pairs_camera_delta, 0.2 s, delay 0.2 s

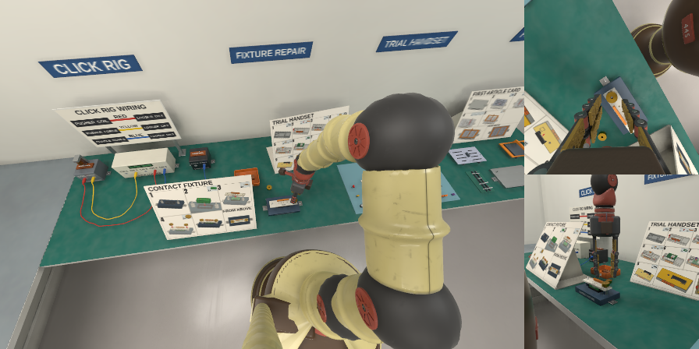R 153 100 907, 0 50 86, -39 79 -46, 41. Base. Camera 939, 0 -50 -87

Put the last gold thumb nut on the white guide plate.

position x=-20 y=-25 z=-12 rotation rx=+0.1 ry=-16.4 rz=-27.6 grip=+3 | base forward=+0 left=+0 turn_left=+0.0
